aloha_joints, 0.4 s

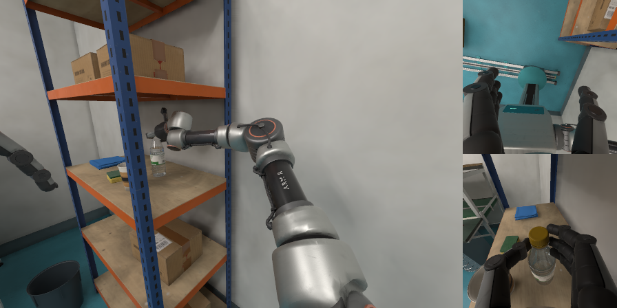R joints -43 131 33 73 67 -22 150, 822 -602 1162, 93 -21 -31, -22 -98 0, 21, tips 0 -20 144, 23 20 147, 0 19 146, -23 23 146. L joints 144 -7 -124 50 -26 102 -43, 479 -75 1180, 0 0 -100, 0 -100 0, 126, tips 0 76 145, 23 -74 147, 0 -74 147, -23 -74 147. Torso joints 513. Base. Camera 99 -80 1292, 50 -83 -25, -85 -52 0
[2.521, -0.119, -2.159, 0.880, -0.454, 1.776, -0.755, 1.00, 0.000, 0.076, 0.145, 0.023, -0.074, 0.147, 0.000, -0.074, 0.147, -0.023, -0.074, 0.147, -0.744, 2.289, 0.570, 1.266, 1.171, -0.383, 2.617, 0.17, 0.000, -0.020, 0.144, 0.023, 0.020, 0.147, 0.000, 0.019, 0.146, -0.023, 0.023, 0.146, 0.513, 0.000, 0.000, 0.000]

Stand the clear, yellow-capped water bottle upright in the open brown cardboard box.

[2.523, -0.117, -2.158, 0.886, -0.454, 1.773, -0.753, 1.00, 0.000, 0.076, 0.145, 0.023, -0.074, 0.147, 0.000, -0.074, 0.147, -0.023, -0.074, 0.147, -0.468, 2.031, 0.532, 1.682, 0.951, -0.589, 2.686, 0.05, 0.000, -0.006, 0.139, 0.023, 0.012, 0.144, 0.000, 0.011, 0.144, -0.023, 0.017, 0.145, 0.513, 0.000, 0.000, 0.000]
